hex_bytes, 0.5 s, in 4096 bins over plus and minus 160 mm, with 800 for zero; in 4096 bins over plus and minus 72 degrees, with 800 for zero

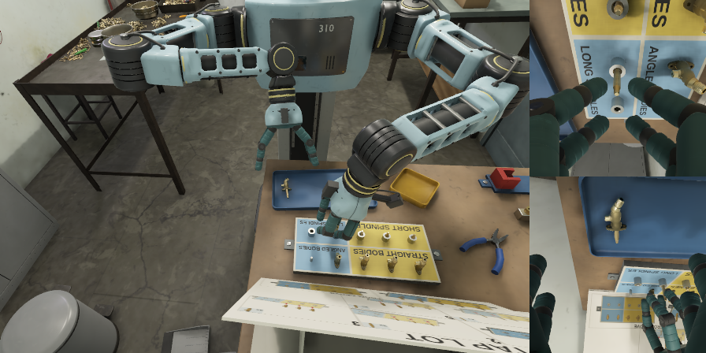R 22 472 478, 3 84 -54, 100 -1 5, 112, tips 19 -65 131, 19 65 131, -19 65 131, -19 -66 131. L 104 507 323, -25 97 4, -12 1 -99, 16, tips 19 16 131, 19 -16 131, -19 -15 131, -19 15 131. Base. Camera 567, -4 74 67, 100 6 0

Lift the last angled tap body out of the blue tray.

8158047F38028077FF4F08009147ED8006F97FF8006FE7FE8009048097CF7F471C8047FC7F8DBC800800800800800800800800800800800800800800800
